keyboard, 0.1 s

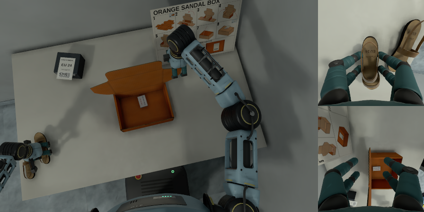R 68 854 356, 0 100 0, 23 0 -97, 56, tips 19 -36 131, 19 36 132, -19 37 131, -19 -36 131. L -542 1066 20, 0 100 0, -93 0 -37, 29, tips 19 21 130, 19 -24 131, -19 -27 131, -19 24 130. Base. Camera 1118, 0 98 22, 100 0 0

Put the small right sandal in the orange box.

L> r16 w1 x15
